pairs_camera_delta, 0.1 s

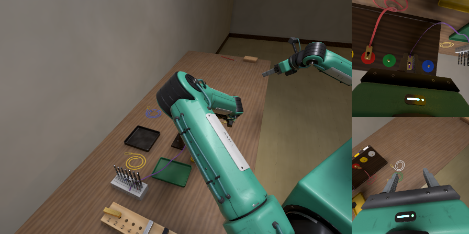R 470 -224 945, -37 11 92, 84 -38 38, 70. L 89 10 921, -71 25 66, -42 61 -68, 15. Base. Camera 762, -4 -75 -65

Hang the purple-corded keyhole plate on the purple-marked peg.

R: position x=+0 y=+0 z=+0 rotation rx=+0.0 ry=+0.1 rz=-0.1 | L: position x=-4 y=-1 z=+1 grip=-15 | base forward=+0 left=+0 turn_left=+0.0
